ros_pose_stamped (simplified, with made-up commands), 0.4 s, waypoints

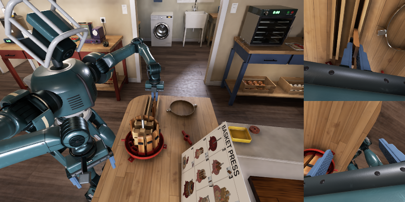R 385 -272 1004, 1 1 -100, -57 -82 -1, 106. L 372 299 917, 0 1 -100, 97 26 0, 11. Base. Camera 665 -440 1504, -31 73 -61, 93 38 -2
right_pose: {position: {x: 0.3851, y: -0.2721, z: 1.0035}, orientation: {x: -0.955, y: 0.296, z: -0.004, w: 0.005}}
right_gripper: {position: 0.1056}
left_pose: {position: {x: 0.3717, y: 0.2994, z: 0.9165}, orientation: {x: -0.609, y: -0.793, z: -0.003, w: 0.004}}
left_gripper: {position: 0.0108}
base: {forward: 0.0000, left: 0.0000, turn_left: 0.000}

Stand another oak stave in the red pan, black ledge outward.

right_pose: {position: {x: 0.3849, y: -0.2720, z: 1.0033}, orientation: {x: -0.955, y: 0.297, z: -0.004, w: 0.005}}
left_pose: {position: {x: 0.3691, y: 0.2988, z: 0.9403}, orientation: {x: -0.609, y: -0.793, z: -0.004, w: 0.004}}
left_gripper: {position: 0.0000}
base: {forward: -0.0002, left: 0.0000, turn_left: 0.000}
